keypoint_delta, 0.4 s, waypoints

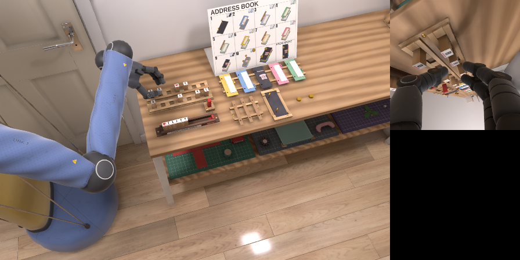R -178 990 801, 63 76 14, 13 -28 95, 27, tips 0 -26 176, 15 25 178, -15 24 178. Base. Camera 1067, -1 86 51, 100 2 0

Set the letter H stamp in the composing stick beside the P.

R499515501501496510498502490t500509500i500490500m500495500
